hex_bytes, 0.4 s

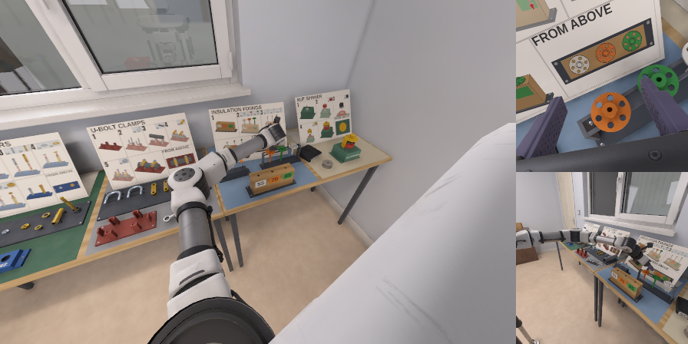R 62 490 736, -2 68 74, 100 0 2, 77. Base. Camera 642, 0 68 73, 100 0 0

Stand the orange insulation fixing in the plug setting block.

71981E8D7800800800B68800800800
